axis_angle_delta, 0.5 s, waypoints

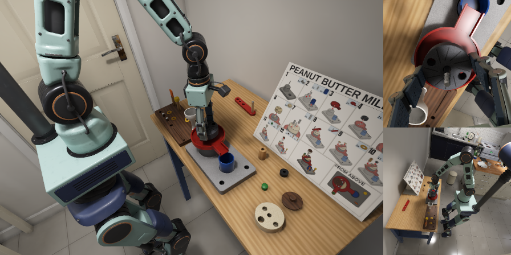R 361 -117 137, 1 0 -100, -82 -57 0, 77. Base. Camera 50 -575 640, 36 65 -67, 79 -59 -16

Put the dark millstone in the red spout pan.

position: 0.0 0.0 -0.9; gripper: 6.7
base: 0.0 0.0 0.0
